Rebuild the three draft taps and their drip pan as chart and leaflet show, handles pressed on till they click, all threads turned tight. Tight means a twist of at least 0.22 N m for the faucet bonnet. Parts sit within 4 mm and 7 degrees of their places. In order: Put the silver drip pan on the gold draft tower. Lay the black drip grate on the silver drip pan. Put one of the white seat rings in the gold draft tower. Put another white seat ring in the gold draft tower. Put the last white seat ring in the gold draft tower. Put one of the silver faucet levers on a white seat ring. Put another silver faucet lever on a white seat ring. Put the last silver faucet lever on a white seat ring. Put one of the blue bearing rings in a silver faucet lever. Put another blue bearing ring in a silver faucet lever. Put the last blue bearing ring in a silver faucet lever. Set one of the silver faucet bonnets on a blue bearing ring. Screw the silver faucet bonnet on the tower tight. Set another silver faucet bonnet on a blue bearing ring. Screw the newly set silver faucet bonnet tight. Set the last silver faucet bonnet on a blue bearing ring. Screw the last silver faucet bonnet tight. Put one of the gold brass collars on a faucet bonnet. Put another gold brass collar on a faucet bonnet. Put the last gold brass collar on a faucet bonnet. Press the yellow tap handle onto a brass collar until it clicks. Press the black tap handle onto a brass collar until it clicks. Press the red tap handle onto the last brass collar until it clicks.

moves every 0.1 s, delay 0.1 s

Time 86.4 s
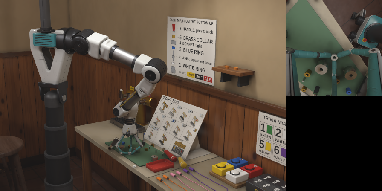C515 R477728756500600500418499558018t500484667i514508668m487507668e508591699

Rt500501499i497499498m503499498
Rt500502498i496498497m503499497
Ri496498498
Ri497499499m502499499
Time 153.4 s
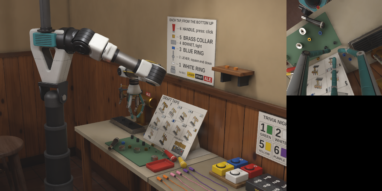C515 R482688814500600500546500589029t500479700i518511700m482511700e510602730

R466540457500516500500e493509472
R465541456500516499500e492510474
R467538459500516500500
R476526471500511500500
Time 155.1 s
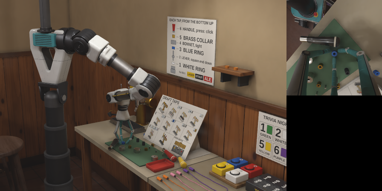C515 R467720795500600500568501573029t500479700i518510700m482511700e501614717

Rt500505500i495497500m505497500
Rt500505500
Rt500505500i495497500m505497500
Rt500505500i495497500m505497500
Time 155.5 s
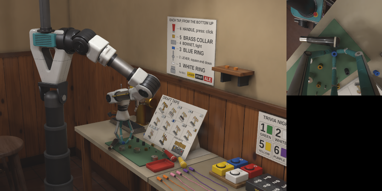C515 R467720795500600500568500573019t500484700i514508700m486508700e501614717

Rt500506500i495497500
Rt500502499i497498499m503498499
Rt500505498i493496497m507496497
hold
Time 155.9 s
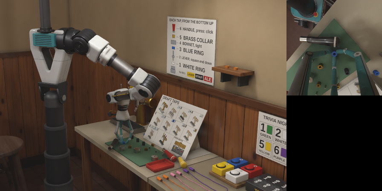C515 R467720795500600500568500573016t500486700i513507701m487508700e502614717

hold
R499481504500499500500m506497498
R498463512500498500500
R498453527500495500500
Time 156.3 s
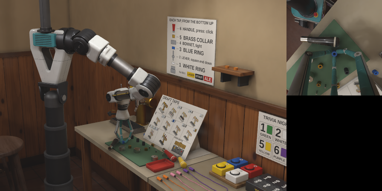C515 R467717795500600500567500574015t500486700i512507700m487507700e502614717

R496454539500492500500
R496456549499489500500e504499539
R495457553499488500500e502499545
R495458553499488499500e501498547
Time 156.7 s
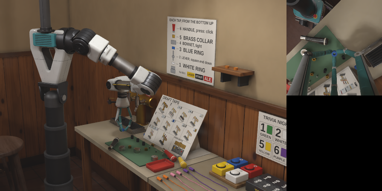C515 R466701809500600500560500580015t500486700i512507700m487507700e504613725

R495458552500489500500
R495458552500489500500
R496457553500489500500
R495457553500488500500
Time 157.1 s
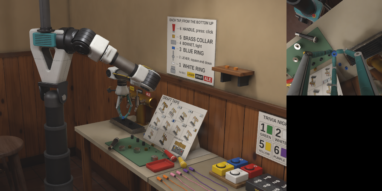C515 R465687827500600500549501587015t500486700i512507700m487507700e503612742

R495458553500488500500
R495458553500488500500
R495458553501489499500
R495457553501489499500
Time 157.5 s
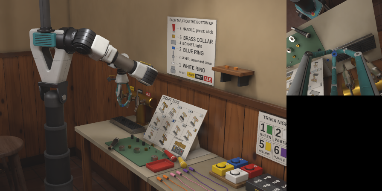C515 R464673846499600499536501593015t500486700i512507700m487507700e501609760

R495458552501488500500
R495459553500488500500
R495461554500488500500
R495465556500488499500i494495497m506498498
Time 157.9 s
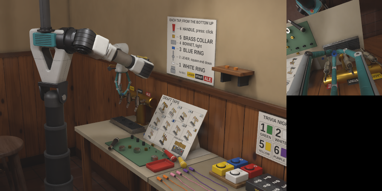C515 R463659864499600500522501597015t500486700i512507700m487507700e496603778

R494470559501488499500
R494478562501488499500e469470550
R494485564501489500500
R495491565501489500500
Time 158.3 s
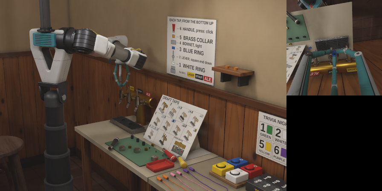C515 R461650885500600499508501600015t500486700i513507700m488508700e487594796

R494495562501489500500
R495497543
R497498522502496499500
hold
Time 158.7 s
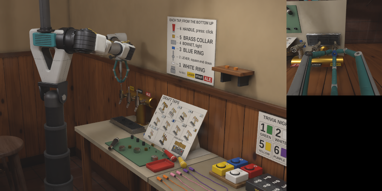C515 R460649904499600499497501600015t500486700i513507700m488508700e470584812

hold
hold
Ri493497498m505497498
R498506499
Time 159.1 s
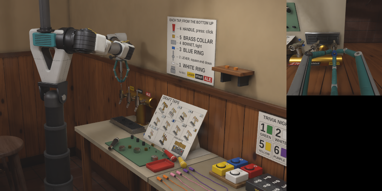C515 R460649905500600500496500600015t500486700i513507700m488508700e469583813

R497517498
R497527498
R498531498
R498528499
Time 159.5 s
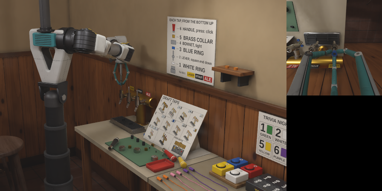C515 R460655905500600500496500600015t500486700i513507700m488508700e469586813

R498523498
R498515499
hold
hold
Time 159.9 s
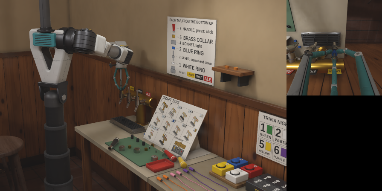C515 R460663905500600500497500600015t500486700i513507700m488508700e467590812

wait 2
Rt500502499i497498499m502499499
Rt500501500i500500501m500500501
Rt500499500i501500500m499500500
Rt500498500i501501500m499501500
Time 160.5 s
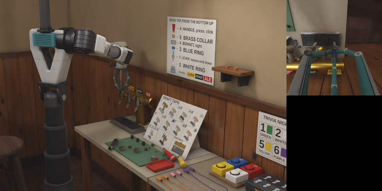C515 R460663905500600500496500600017t500486700i513508700m487508700e467590812

Rt500497500i502501499m498501499
Rt500497500i503501500m497502500
Rt500495500i504502500m496502500
hold
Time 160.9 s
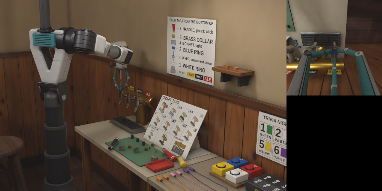C515 R460663905500600500496500600022t500483700i515509700m485509700e467590812

Rt500498500
hold
R499489499
R499470499
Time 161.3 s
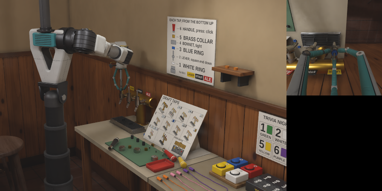C515 R460663905500600500497500600028t500480700i518510700m482511700e467590812

R499458491e515484498
R500457477499501500500e527489487
R503468459499502500500e541500472
R505482443499503500500
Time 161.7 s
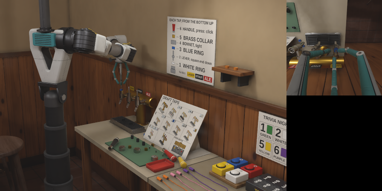C515 R460651901500600500497500600028t500480700i518510700m482511700e472587810

R507492433500504500500
R507497429499504500500e551508446
R507499428499504500500e548502445
R506499428498504501500e542501445
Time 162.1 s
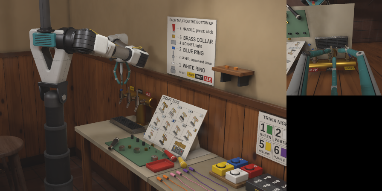C515 R463648879500600501501499600028t500480700i518510700m482511700e489591794

R505501428498504501500e536505444
R507502429499504501500
R511511432499504500500
R517522439499505500500
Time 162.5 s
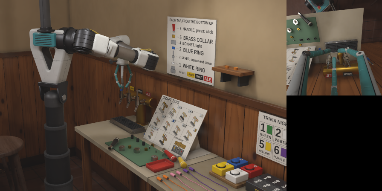C515 R466648854500600501506499600028t500480700i518510700m482511700e503592775

R523535451498505500500
R528547467498505501500
R531555481499504500500
R533559490500504500500
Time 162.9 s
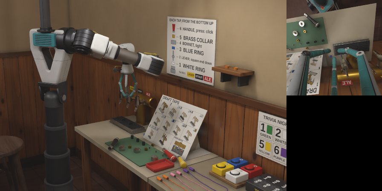C515 R474661839500600500512500599028t500480700i518510700m482511700e509595756

R533560494500504500500
R533561495500504500500
R533561496500504499500
R533561496501504499500
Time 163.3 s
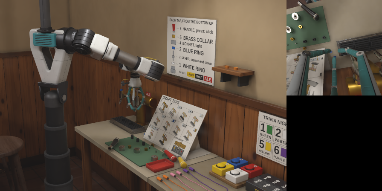C515 R486682836499600499517501599028t500480700i518510700m482511700e509601749

R533561496501504499500
R533561495501504499500
R527550495
R516529497501502499500
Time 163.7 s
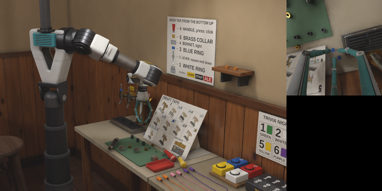C515 R498704835499600499521501598028t500480700i518510700m482511700e506607747

hold
R500501500
hold
hold
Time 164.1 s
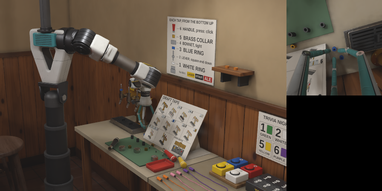C515 R501709835500600500522500597028t500480700i518510700m482511700e505609747

hold
hold
R499516499i499500500m501499500
R499531499
R498536499
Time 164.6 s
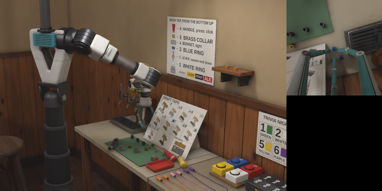C515 R501712835500600500522500597028t500480700i518510700m482510700e504610747

R499527500
R499515500
hold
hold
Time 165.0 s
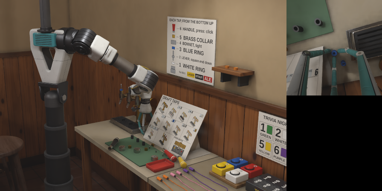C515 R501721835500600500523500597027t500480700i517510700m483510700e501614749

Rt500503500i497498500m503498500
Rt500506500i495497500m505497500
Ri495497500m505497500
Rt500506500i495497500m505497500
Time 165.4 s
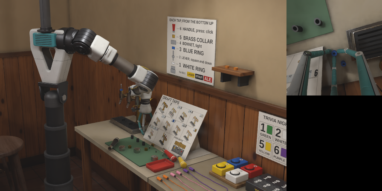C515 R501721835500600500522500597019t500484700i514508700m486508700e501615749

Rt500501500i498499500m501499500
Rt500505498i494496497m506497497
Ri493496497m507496497
Ri494496497
Rm505497498
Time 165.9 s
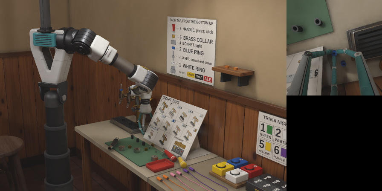C515 R501721835500600500523500597015t500485699i512507700m488507699e501614749

hold
hold
R497480500
R495461501500499500500
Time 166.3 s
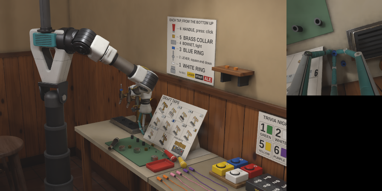C515 R501721835500600500523500597015t500486699i512507700m488507699e501615749

R491444503500498500500
R486439505500496500500e514477497
R483437507500496500500e513477501
R481437507499496500500
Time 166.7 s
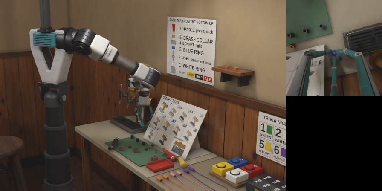C515 R498706836500600501520499598015t500486699i512507700m488507699e505609747

R481437507499496500500
R481436507499495500500
R481436508499495500500
R481437508499495500500
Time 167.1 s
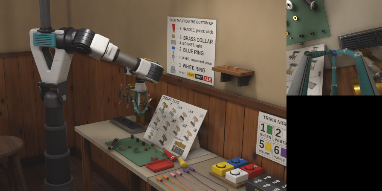C515 R492685839500600500515500599015t500486699i512507699m488507699e508602749

R480437510500495501500
R480439513500495501500
R480444521499495500500e499482529
R479451532499495500500e494483540
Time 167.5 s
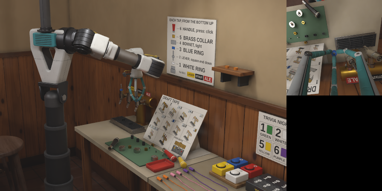C515 R486663842500600501509499600015t500486699i512507699m488507699e510596753

R480463545499495500500i495496498m505496498
R481475554500495500500
R483487559500495500500
R485494562500495500500
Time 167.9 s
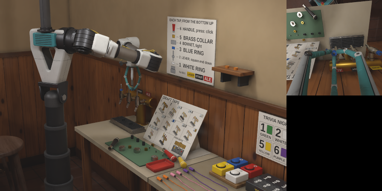C515 R480650856500600500503500600015t500485699i512507699m488507699e506592769

R486497563500495500500
R486498560501496499500
R490499541501497499500
R494499520
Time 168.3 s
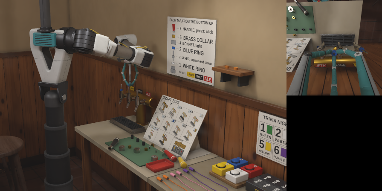C515 R475648878499600499498501600015t500485699i512507699m488507699e494589789

R498498505
hold
hold
hold
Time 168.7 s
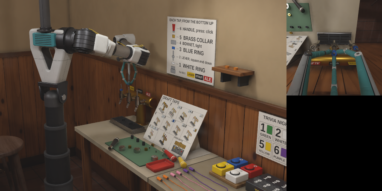C515 R474648883500600499496501600015t500485699i512507699m488507699e491588793

R498511499
R497522499
R497531499
R498531499
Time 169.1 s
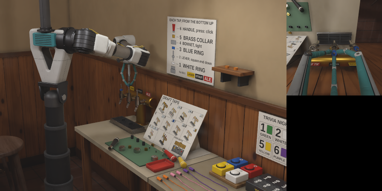C515 R474652883500600499496501600015t500485699i512507699m488507699e491590793

R498526499
R499519499
R499511499
hold
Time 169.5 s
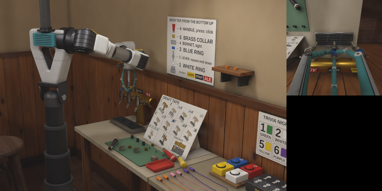C515 R474661883500600499496501600015t500485699i512507699m488507699e490594792

hold
hold
Rt500504499i497497499m504497499
Rt500501500i499499500m501499500
Rt500499500i501500500m499500500
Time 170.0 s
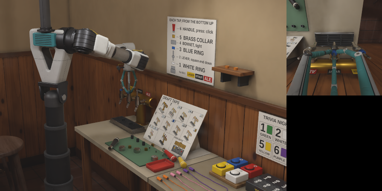C515 R474663883500600500496500600015t500485699i512507700m488507699e489595792

Rt500499500i501501500m499501500
Rt500498500i502501500m498501500
Rt500497500i502501500m498501500
Rt500496500i504502500m496502500
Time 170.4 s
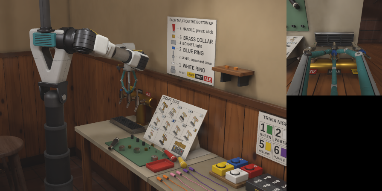C515 R474663883500600500496500600019t500484700i514508700m486508700e489595792

hold
hold
hold
R498495500
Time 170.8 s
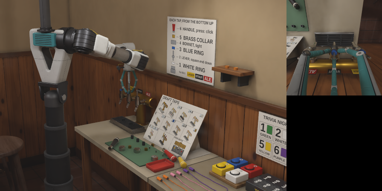C515 R474663883500600500496500600027t500480700i517510700m482510700e489595792

R498480500e504489502
R498462500
R495452501
R490452503
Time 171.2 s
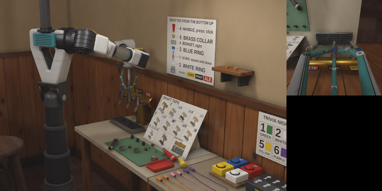C515 R474655883500600500496500600028t500480700i518510700m482510700e491592792

R484457507
R479462510
R476466511e490480517
R475466511e492472517
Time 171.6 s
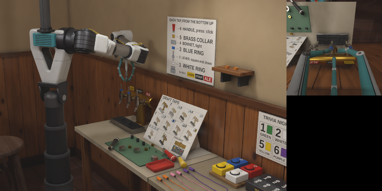C515 R469641886500600500496500600028t500480700i518510700m482510700e490586796

R474467511e491471517
R475469509e492470515
R476481496501503500500e503479502
R480496480501505500500e514493488
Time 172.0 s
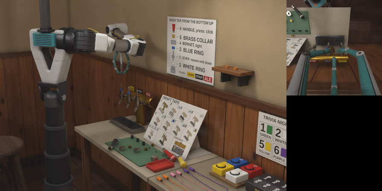C515 R461631889500600500496500600028t500480700i518510700m482510700e486577802

R489517464501507500500
R498532455501507500500
R504542450501508500500
R505545449501508500500
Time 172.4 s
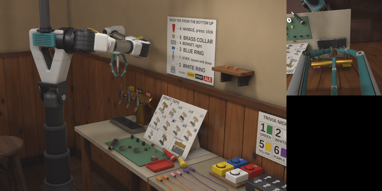C515 R458637878501600501504498600028t500480700i518510700m482510700e493578796

R505546449501508500500
R505546449501508500500
R505545450501508499500
R505545449501508499500
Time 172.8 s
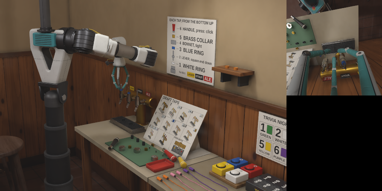C515 R460653861501600503514497599028t500480700i518510700m482510700e502588780

R504546450501508499500e516518452
R505546449501507500500e512520450
R506546450501507500500e509521449
R508546451501508500500e507519449
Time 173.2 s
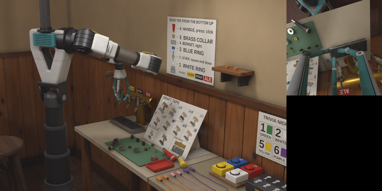C515 R462669843502600504523495597028t500480700i518510700m482510700e507595764

R515547458501509499500e506513453
R524548468502510499500
R535546484502510499500
R545542500502509499500
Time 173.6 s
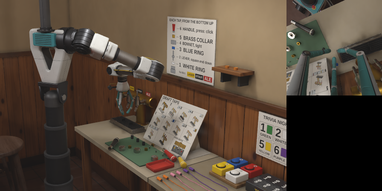C515 R469686830503600506533493594028t500480700i518510700m482510700e509601748

R551535514502508499500
R554530522501508499500
R554527526501508499500
R554526528502508499500
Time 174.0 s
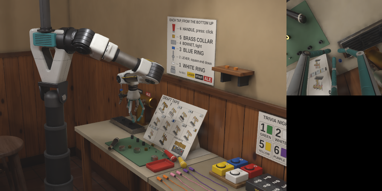C515 R487699834505600506543492590028t500480700i518510700m482510700e508603744

R554526528502508499500
R551525526502508499500e493506521
R536517518
hold
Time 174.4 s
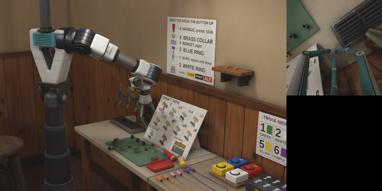C515 R505708844505600507551491585028t500480700i518510700m482510700e506605751

hold
hold
hold
R499499500
